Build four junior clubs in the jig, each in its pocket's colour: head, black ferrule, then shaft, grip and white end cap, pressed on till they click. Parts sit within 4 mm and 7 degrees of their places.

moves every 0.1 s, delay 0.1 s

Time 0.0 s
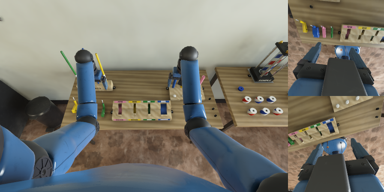C559 R554670370500600500599500489094e558637294 L436678373500600500599500489094e447642297

hold
B502500502
B507501506
B514502511
B521503516
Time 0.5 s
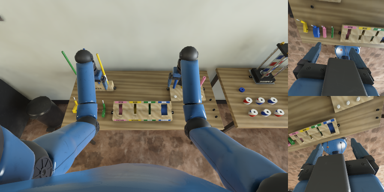C558 R554670370500600500599500489094e558637294 L436678373500600500599500489094e447642298

B525504520
B527505522
B527505522
B525504521
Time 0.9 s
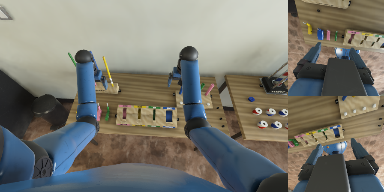C559 R554670369500600500599500489094e558637291 L436678372500600500599500489094e447642295

B521503518
B515502513
B509501508
hold
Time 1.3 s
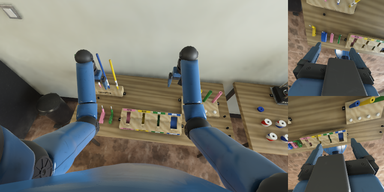C559 R554670369500600500599500489094e558637292 L436678372500600500599500489094e447642296

hold
hold
hold
hold
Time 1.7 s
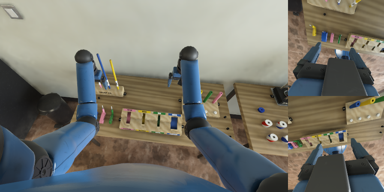C558 R554670370500600500599500489094e558637294 L436678373500600500599500489094e447642298

hold
hold
hold
R500499499 L500499499
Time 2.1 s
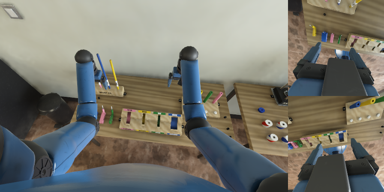C559 R554670369500600500599500489094e558637293 L436678373500600500599500489094e447642297

hold
R504501496501500500460 L495503498500500500460
R513506489505500499460 L483512496500500500460
R523511480509500499460 L470522493500500500460
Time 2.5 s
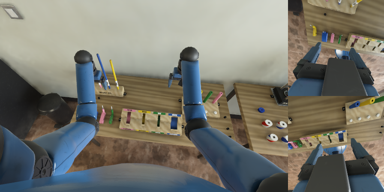C559 R555671369500600502599500489093e558637293 L434679372500600500599500489094e446642297

R533512470513500499460 L458530489
R539509463516500498463 L455531487
R540506458516500498500 L463525489501500500460
R539503456515500498500 L475516493501500501470
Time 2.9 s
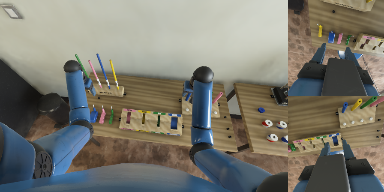C559 R570675355502597522599500489036e563649273 L417692368501600500599499489057e441644293

R538500456513500498500 L489508498
R537498455509500498500 L498502500
R535498453506500499500 L500499501500500500500
R533499451
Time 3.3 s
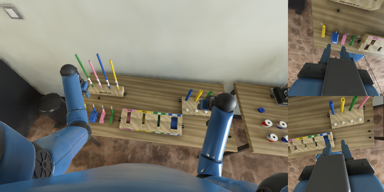C559 R586675335504592539599500490034e562655246 L412695367500600500599500489034e439644292

R532500450501500500500 L500500500
R528501455
R521503465
R514503478
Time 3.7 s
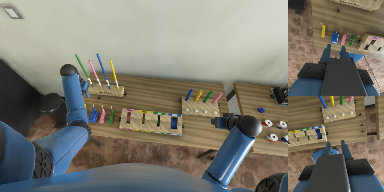C559 R600675315504591541599501490034e556655233 L412695367500600500599500489034e439644292

R507502491
R502501498
hold
hold
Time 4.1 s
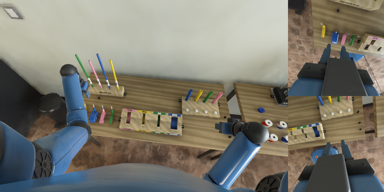C559 R602676311504591541599500490034e553654230 L412695367500600500599500489034e439644292

R500501500 L500500499
R500505500e500505499 L500504500e500505500
R500512500e500512499 L500511500e500512500
R500518500e500518499 L500518500e500518500
R500523500e499520498 L500524500e500521499
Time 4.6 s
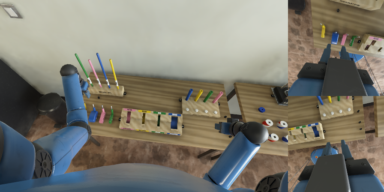C559 R602676311504591541599500490034e553654231 L412695367500600500599500489034e439644292

R500524500e499520498 L500525500e500521500
R500522500e499520499 L500522500e500520500
R500519500e500520500 L500519500e500520500
R500519500e500520500 L500519500e500520500
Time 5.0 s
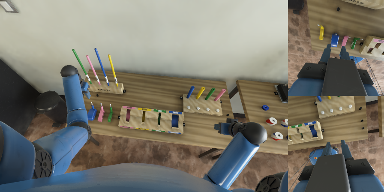C559 R602677311504591541599500490034e553654230 L412697367500600500599500489034e439644292

R500519500e500520500 L500519500e500520500
R500519500e500520500 L500519500e500520500
R500520500e500520499 L500520500e500520500
R500520500e500520499 L500520500e500520500
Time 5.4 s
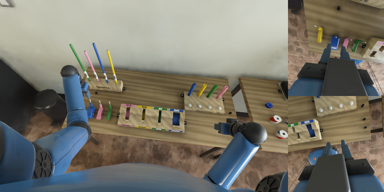C559 R602677311504591541599500490034e553654230 L412697367500600500599500489034e439644292

R500519499e500520500 L500518500e500520500
R500519499e500520500 L500518500e500520500
R500517500e501520500 L500517500e500520500
R500512500e502520502 L500513500e500519500
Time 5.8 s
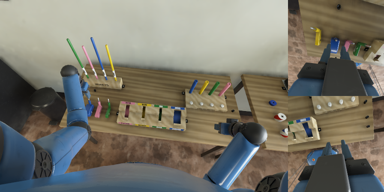C559 R602677311504591541599500490034e553654230 L412697367500600500599500489034e439644292

R500505500
hold
hold
L500501499
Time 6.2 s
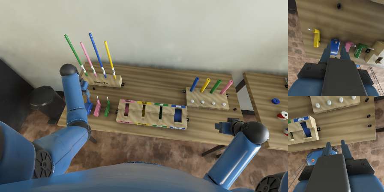C559 R602675311504591541599500490034e553654230 L412695367500600500599500489034e439644292

hold
L500502500
L500509501
L499519501
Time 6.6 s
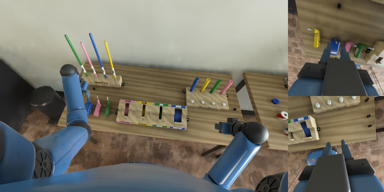C559 R602676311504591541599500490034e553654231 L412695367500600500599500489034e439644292

L499525501
L499527500
L500525500
L500521500
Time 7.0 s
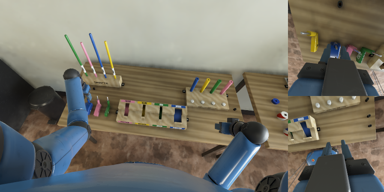C559 R602676311504591541599500490034e553654231 L412705367500600500599500489034e439644292

L500512500
hold
hold
hold
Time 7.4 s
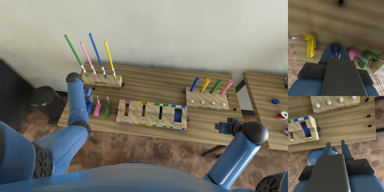C559 R602676311504591541599500490034e553654231 L412711367500600500599500489034e439644292

hold
L500500500500500500466
hold
hold
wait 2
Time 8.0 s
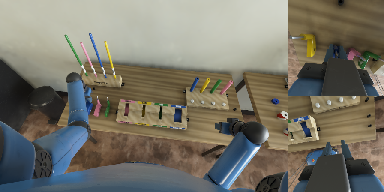C559 R602676311504591541599500490034e553654231 L412711367500600500599500489015e439644292

hold
L500495500
L501484500
L505477496
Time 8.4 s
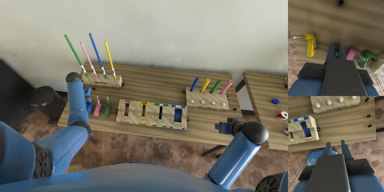C559 R602676311504591541599500490034e553654230 L412710367500600500599500489014e439644292

L512476490501500500500
L524478483502500499500
L539479475503500499500
L551481471503501499500
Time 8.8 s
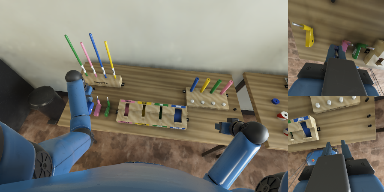C559 R602676311504591540599500490034e553654230 L420700362501600503599500489014e442647286

L557484471503501498500
L559487475503500498500
L561490479504500498500
L563492483503500498500
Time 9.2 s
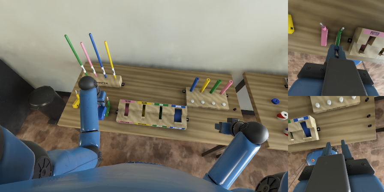C559 R602676311504591541599500490034e553654231 L444693351502600509599499489014e451653270

L565493486503500498500
L566494490503500498500
L566496493502500497500
L567497496502500497500
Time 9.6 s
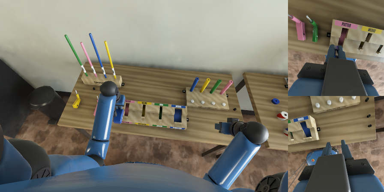C559 R602676311504591541599500490034e553654231 L472690345504599514599497489014e455654262

L567497500
L567498502501500499500
L568499504500500498500
L568500505
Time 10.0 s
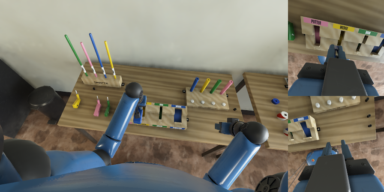C559 R602676311504591541599500490034e553654230 L501689345506599516599496489014e461653266

L567500507
L567501508
L567502508499500498500
L566503508
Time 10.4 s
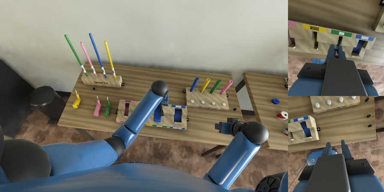C559 R602676311504591541599500490034e553654230 L530690348507599515599495489014e474649277

L565504508499500499500
L557505506
L542505504499500499500
L525504502
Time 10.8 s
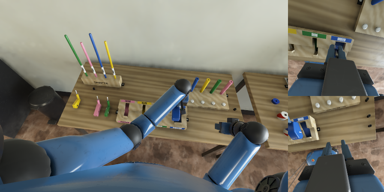C559 R602676311504591540599500490034e553654230 L555692351508599514599494489014e491638287

L510503501
L502502500
hold
hold
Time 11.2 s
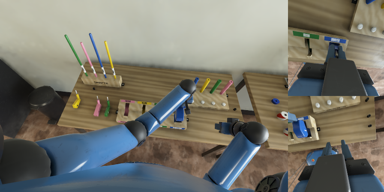C559 R602676311504591541599500490034e553654231 L560693351509599513599493489014e496635289

hold
hold
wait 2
L500500501
L499502501
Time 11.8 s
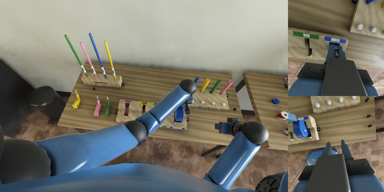C559 R602676311504591541599500490034e553654231 L560694351509599513599493489014e496635289

L499503501
L500503500
L500502500
L499501500
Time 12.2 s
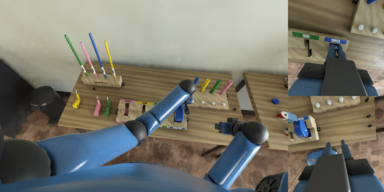C559 R602676311504591541599500490034e553654230 L560695351509599513599493489014e496635290

L498501500
L498501500
L498501500
L499501499
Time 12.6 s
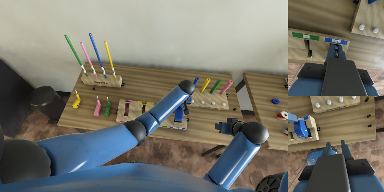C559 R602676311504591541599500490034e553654231 L559696352509599513599493489014e495635290

L500503499
L500504500
L500502501501500500500
L500500502503500500500
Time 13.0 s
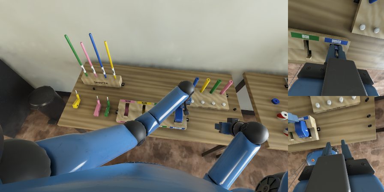C559 R602676311504591541599500490034e553654231 L559697352509599513599493489014e495635290

L500500500506500500500
L500499498508500501500
L500498498509500501500
L500499498507500501500
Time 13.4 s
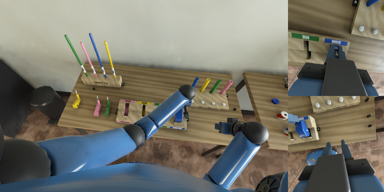C559 R602676311504591541599500490034e553654231 L559697351508597523599494489014e494637287

L500500499504500501500
L501500500502501501500
L501501500502502502500
L501501500502501502500
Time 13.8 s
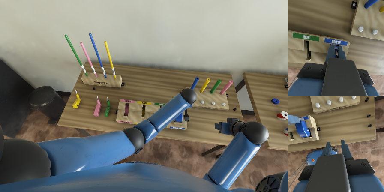C559 R602676311504591541599500490034e553654231 L560697351507596528599497488014e493639284

L501502500502500501500
L500504499501499501500
L500505499
L501505499500499501500
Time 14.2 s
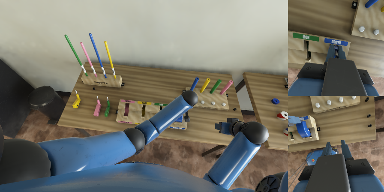C559 R602676311504591541599500490034e553654231 L560699350504595531599499488014e494639283

L500505499
L500503499
hold
hold
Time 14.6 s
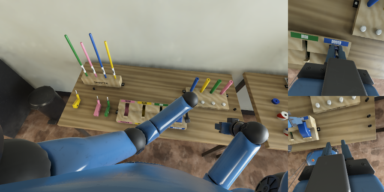C559 R602676311504591541599500490034e553654231 L560701350503595531599500489014e495638283

L500499500500500500520
hold
hold
hold
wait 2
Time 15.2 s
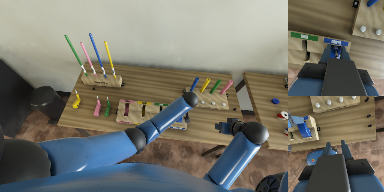C559 R602676311504591541599500490034e553654231 L560700350503595531599500489034e495638283

hold
L500494500
L500486499
L497484490499500500500
L492488479498500500500
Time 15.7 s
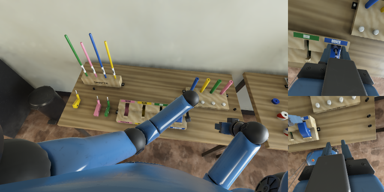C559 R602676311504591541599500490034e553654230 L560696350503595531599500489034e495638283

L482492467496501501500
L470494457494501501500
L456497458493501501500
L446499466492502501500
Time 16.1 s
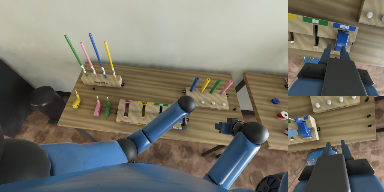C559 R602676311504591541599500490034e553654231 L550693334503597524599500488034e486645275

L440501478492502501500
L436502489492502502500
L435502499493501502500
L435501507493501502500
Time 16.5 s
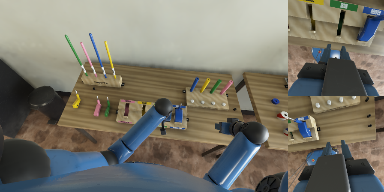C559 R602676311504591541599500490034e553654231 L524693326503599513599499485034e469653265

L436501514494500502500
L437502519495500502500
L438501524496500501500
L439501527496499501500
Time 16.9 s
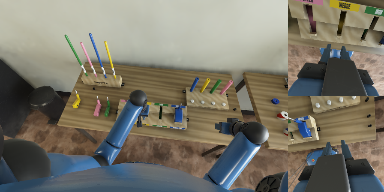C559 R602676311504591541599500490034e553654231 L496694332501600504599499484034e459654261

L441501530
L443501533498499501500
L444500535499498501500
L444500537
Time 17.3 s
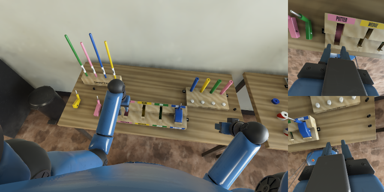C559 R602676311504591541599500490034e553654231 L471694345501600500599499486034e457653267

L447500537500498501500
L451500536
L462502529500499501500
L476504520
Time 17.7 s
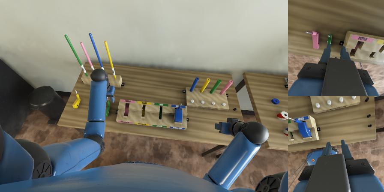C559 R602676311504591541599500490034e553654230 L450694360501600500599499488034e453650280

L489503510
hold
L499500500
hold
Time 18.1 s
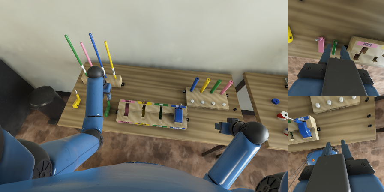C559 R602676311504591541599500490034e553654231 L446695364501600500599499488034e451648285

hold
L499510500
L499521500
L500526500
L500526500
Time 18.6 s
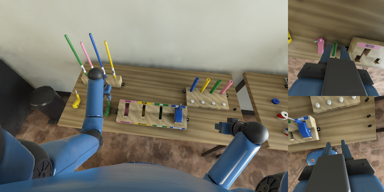C559 R602676311504591541599500490034e553654231 L445700364500600500599500488034e451648285

L500523500
L500520500
L500511500
L500503500
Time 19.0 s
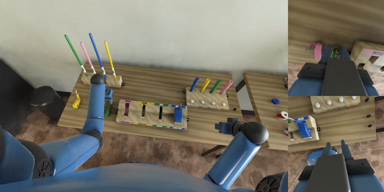C559 R602676311504591541599500490034e553654231 L445710364500600500599500488034e451649284

hold
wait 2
L500500500500500500466
hold
hold
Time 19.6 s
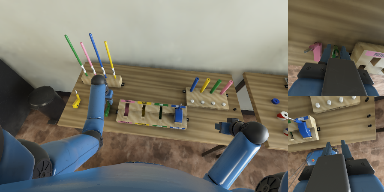C559 R602676311504591541599500490034e553654231 L445711364500600500599500488033e451649284

L500499500
hold
hold
L500493500
L501481500
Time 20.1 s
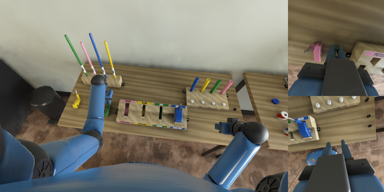C559 R602676311504591541599500490034e553654230 L445711364500600500599500488014e451649284

L506472499501500499500
L513469497502499498500
L526470495503497496500
L541472494503496494500
